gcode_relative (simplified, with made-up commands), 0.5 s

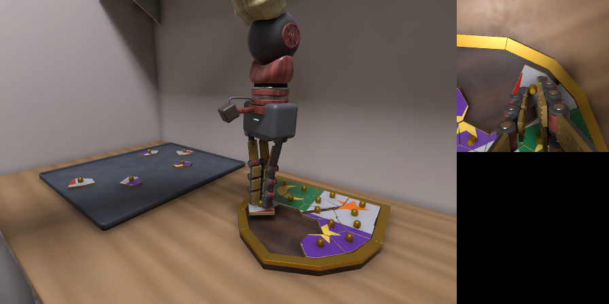R 534 -364 52, 0 0 -100, 61 79 0, 10. Base. Camera 127 -460 265, 88 37 -29, 39 -92 1

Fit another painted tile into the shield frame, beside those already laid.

G91 G1 X0.0 Y2.7 Z-2.0 A0.0 B0.0 C0.0 S0.0
